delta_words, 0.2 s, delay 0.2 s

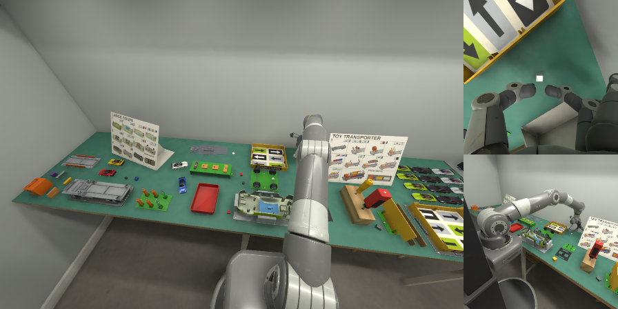R 464 761 742, 5 100 5, 72 -7 70, 15, tips 0 -21 158, 30 125 157, 0 18 160, -30 122 159. Base. Camera 810, 0 71 70, 100 0 0

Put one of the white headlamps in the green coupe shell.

R left 1 down 34 tipaway 0 close 1t500501500i500501499m500500500r500504496 B500500500
